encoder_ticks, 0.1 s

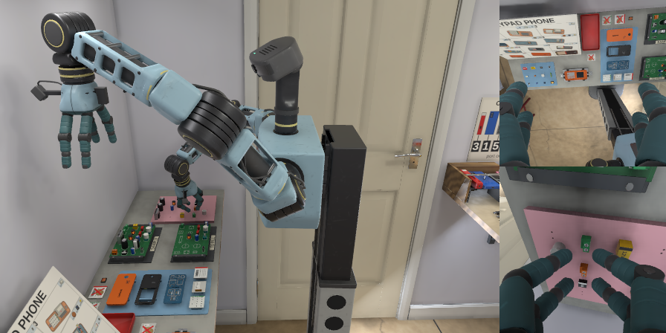R joints 88 58 -115 109 74 -87 45, 397 -328 49, -14 -35 -93, 97 13 -19, 20, tips 19 -18 131, 19 18 131, -19 18 131, -19 -18 131. L joints 153 34 -130 62 -47 115 -70, 455 296 534, 0 0 -100, 0 -100 0, 112, tips 19 66 131, 19 -66 131, -19 -66 131, -19 66 131. Torso joints 775. Base. Camera 103 998 813, 4 -91 -41, -100 -5 0
3052,2708,743,3286,2892,1061,2565,20,19,-18,131,19,18,131,-19,18,131,-19,-18,131,3792,2431,574,2759,1514,3359,1256,112,19,66,131,19,-66,131,-19,-66,131,-19,66,131,775,0,0,2048

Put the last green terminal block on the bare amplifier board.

3021,2694,737,3244,2885,1082,2580,20,19,-18,131,19,18,131,-19,18,131,-19,-18,131,3793,2431,574,2760,1514,3359,1256,112,19,66,131,19,-66,131,-19,-66,131,-19,66,131,775,0,0,2048
